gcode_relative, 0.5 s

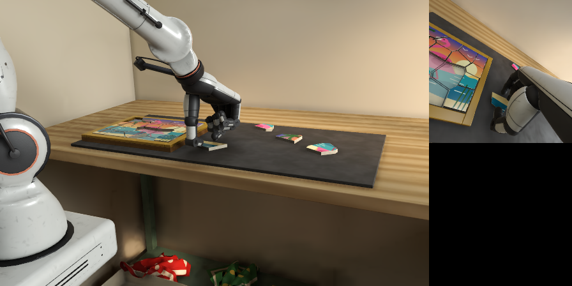R 479 -176 16, 0 0 -100, 97 -26 0, 24, tips 23 35 154, 24 98 156, 9 62 105, -14 58 94, -30 56 85. Camera -384 -569 309, 88 38 -29, 39 -92 -3

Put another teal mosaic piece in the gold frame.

G91 G1 X0.7 Y0.3 Z-5.4 A-0.3 B-0.2 C-0.4 S21.6
M100 (thumb) 0.0 3.1 0.0
M100 (index) 0.2 -1.9 0.0
